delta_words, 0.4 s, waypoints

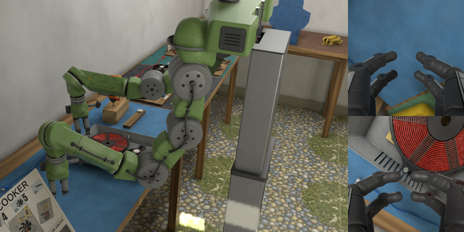R -340 846 1443, 5 100 5, 34 3 -94, 13, tips 19 -15 131, 18 14 131, -18 14 131, -18 -14 131. L -341 831 1051, -12 96 26, 33 29 -90, 30, tips 19 23 147, 18 -23 147, -18 -23 146, -18 23 147. Base. Camera 925, 3 46 89, 100 -6 0

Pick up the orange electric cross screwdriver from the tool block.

R right 1 up 21 tipaway 0 open 1t500500500i500500500m500500500r500500500 L right 0 close 1t500499500i500500500m500500500r500499500 B500500500
